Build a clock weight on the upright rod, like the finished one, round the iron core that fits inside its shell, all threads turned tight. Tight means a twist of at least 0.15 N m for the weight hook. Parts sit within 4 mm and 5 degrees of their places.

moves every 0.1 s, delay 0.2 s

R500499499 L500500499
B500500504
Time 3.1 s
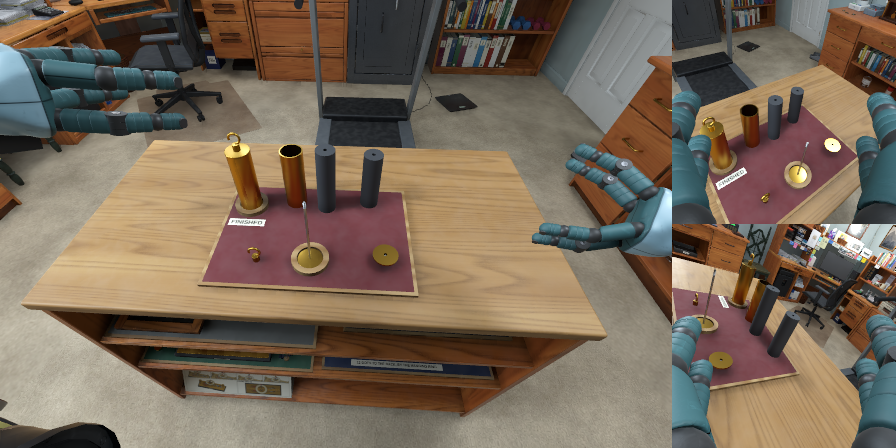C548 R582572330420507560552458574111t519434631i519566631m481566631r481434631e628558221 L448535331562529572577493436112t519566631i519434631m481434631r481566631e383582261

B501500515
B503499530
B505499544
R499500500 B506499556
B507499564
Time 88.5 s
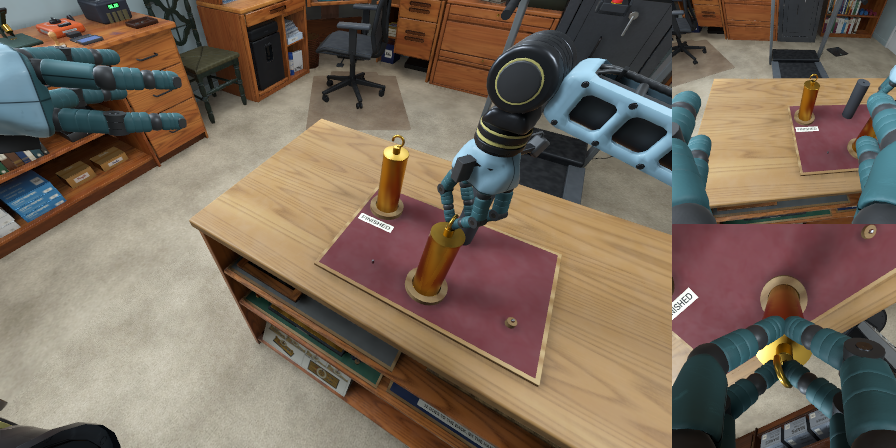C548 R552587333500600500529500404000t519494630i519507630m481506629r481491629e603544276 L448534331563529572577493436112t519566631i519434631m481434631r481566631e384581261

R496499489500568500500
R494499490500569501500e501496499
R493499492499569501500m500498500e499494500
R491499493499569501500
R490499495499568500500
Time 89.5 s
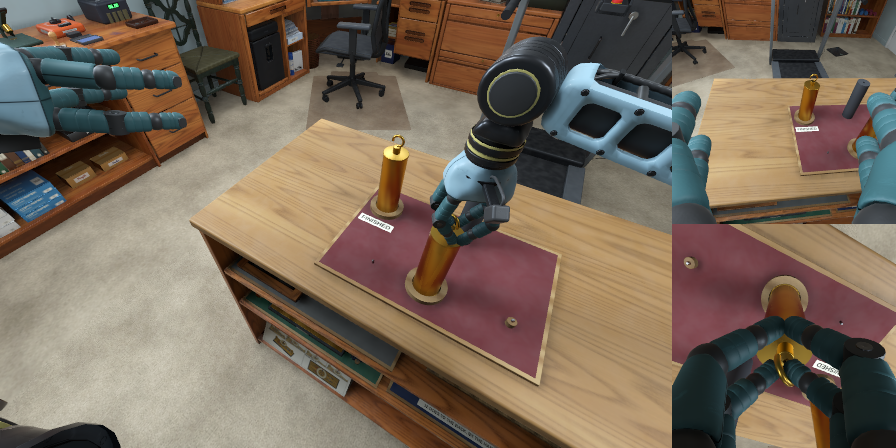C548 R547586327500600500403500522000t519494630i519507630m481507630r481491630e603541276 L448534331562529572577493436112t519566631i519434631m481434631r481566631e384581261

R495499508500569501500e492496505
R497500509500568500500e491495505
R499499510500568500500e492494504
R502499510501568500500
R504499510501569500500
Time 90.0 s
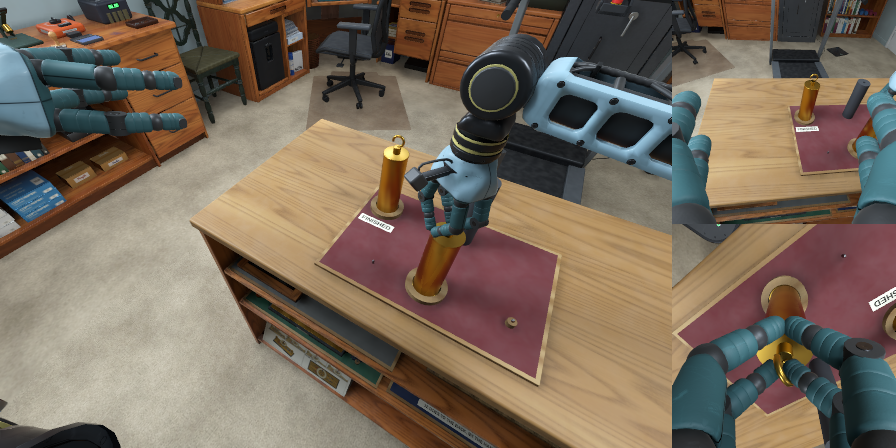C548 R543587330500600499471500596000t519494630i519507630m481506630r481491630e599538278 L448535331562529572577493436112t519566631i519434631m481434631r481566631e384581261

R506499509500568500500
R508499507500568500500r500502499e497495501
R510499505500568500500e499494499
R510499504500568500500e501493497
R511500502500568500500
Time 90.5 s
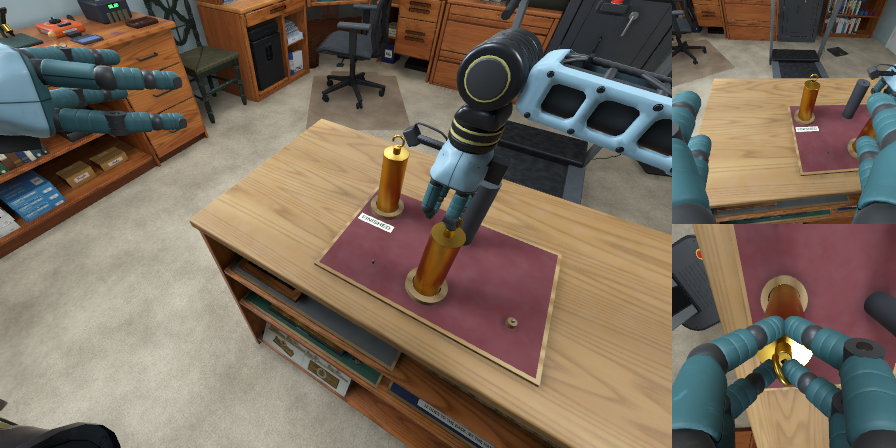C548 R544587335500600500568501573000t519494630i519507630m481506630r481490630e597537279 L449535331562529572577493436112t519566631i519434631m481434631r481566631e384581261

R512499500500568500500
R512499497500568500500
R511499495500565499500e505493494
R507499496500545499500
R504499497500523500500
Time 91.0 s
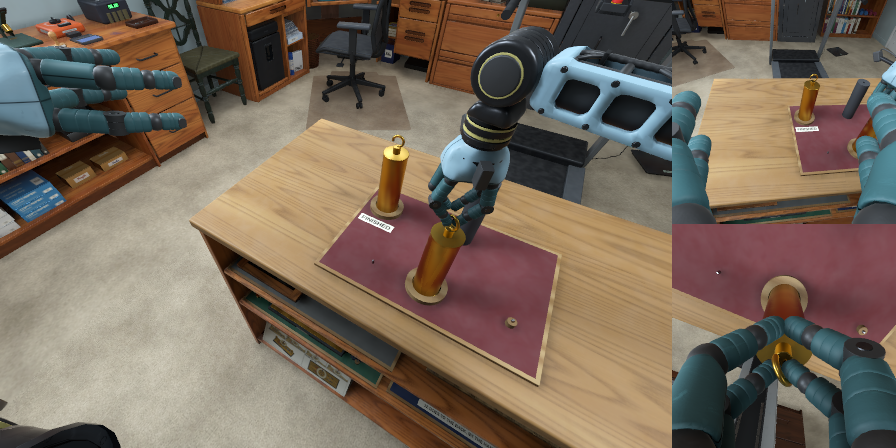C548 R549587336499600500597501477000t519494630i519507630m481506630r481490630e599535277 L448535331563529572577493436112t519566631i519434631m481434631r481566631e384581261

hold
hold
Rt500503499i500496498
R500499499500498500500m500499499
R499499500500490500500t500498500i500501500m500503500r500499500
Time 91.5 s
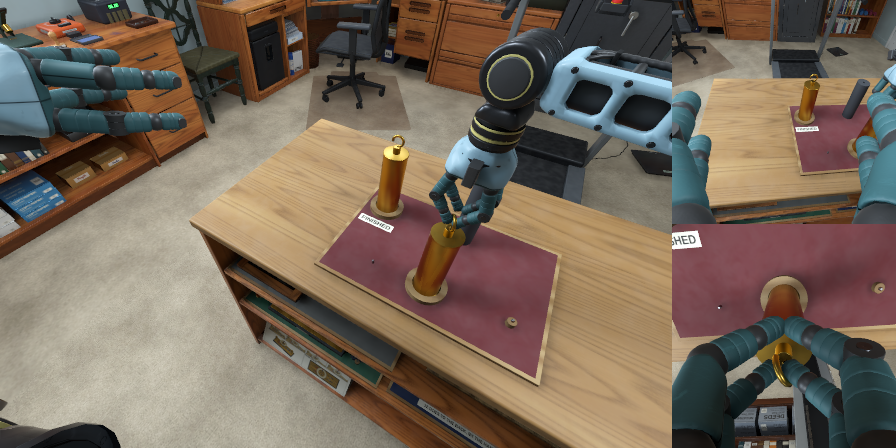C548 R550587335499600500581500441000t519494630i519507630m481506630r481490630e600533276 L448535331563529572577493436112t519566631i519434631m481434631r481566631e384581261

R497499500500480499500t500489501i500509501m500511501r500493501
R496500501500467499500t500485501i500514501m500515501r500489501
R494500501500456500500t500487501m500513501r500490501
R492500500500445500500i500508500e495504505
R490500499500437500500e494503505
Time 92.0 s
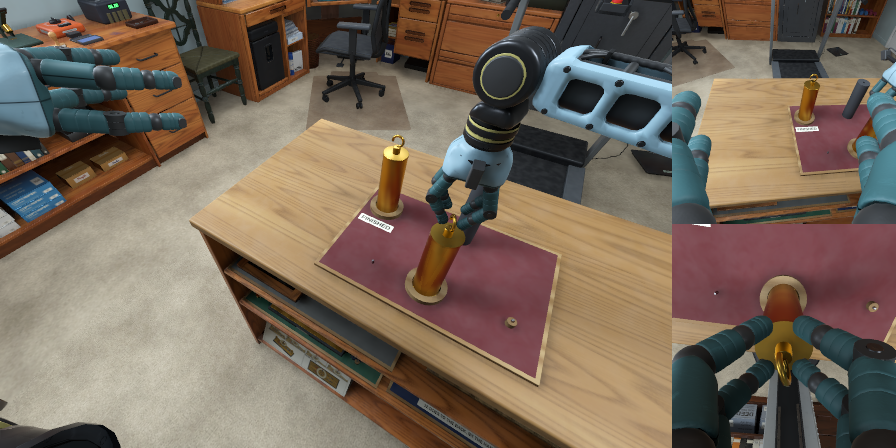C548 R549587336500600500594499465018t519482631i519516631m481517631r481483631e599534277 L448535331562529572577493436112t519566631i519434631m481434631r481566631e384581261

R490500496500432500500e496504504
R491500494500430501500e498506503
R492499492500429501500e500504501
R493500491500429501500
R495500489500429500500
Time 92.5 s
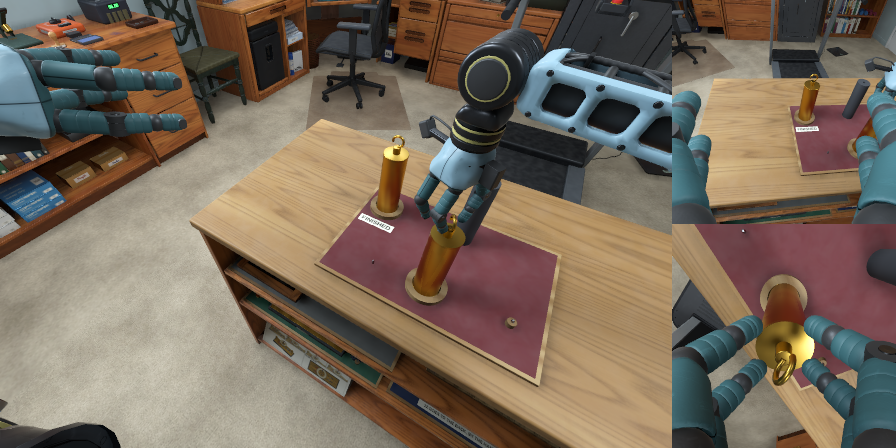C548 R545587335500600500581500559028t519478632i519522631m481522631r481478631e597536279 L448535331562529572577493436112t519566631i519434631m481434631r481566631e384582261

R497500488500430500500
R501499488500430500500e506505497
R503499488500430500500e507503496
R505500488500429500500e507503496
R506500489499430500500e507505496
